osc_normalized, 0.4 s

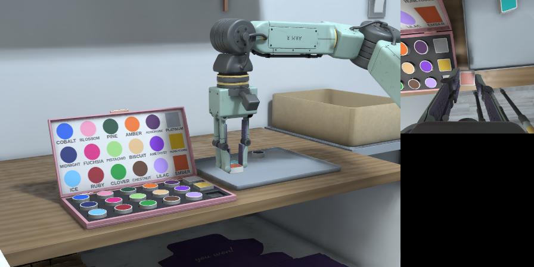R 564 199 69, 0 -1 -100, -12 -99 1, 31. Base. Camera -332 812 345, 84 -50 -20, -52 -86 -1

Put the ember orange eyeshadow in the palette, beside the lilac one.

[-0.119, 0.298, -0.103, 0.000, -0.011, 0.119, 0.54, 0.000, 0.000, 0.000]
